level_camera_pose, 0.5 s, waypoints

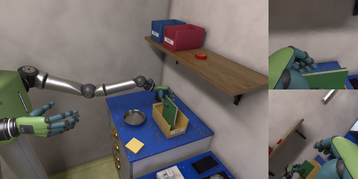R -248 365 442, 49 11 87, 87 -1 -49, 96, tips 15 -12 123, 21 106 124, 4 106 125, -13 107 122, -28 104 102. L 224 611 814, 47 76 -46, -84 23 -49, 39, tips 15 -20 124, 21 -74 125, 4 -74 125, -12 -75 122, -27 -77 110. Camera 800, 0 54 84, 100 -1 0
R438591361549511587587499451096t500500500i500500500m500500500r500500500l500500500 L556653454547576454416523451039t500500500i500500500m500500500r500500500l500500500

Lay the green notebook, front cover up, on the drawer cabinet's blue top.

L550653452541576450410528467021t501492499i500508500m500507500r500507500l500507500
